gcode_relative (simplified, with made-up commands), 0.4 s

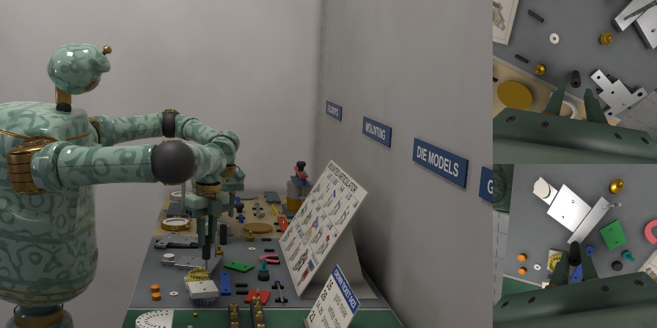R 448 -49 950, -1 2 -100, 83 56 0, 21. L 499 205 948, 0 0 -100, -96 -29 0, 35. Base. Camera 441 -1477 1426, 7 98 -19, 100 -7 3

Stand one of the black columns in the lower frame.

T1 G91 G1 X0.1 Y-0.4 Z-29.6 A0.1 B0.2 C0.1 S30.8
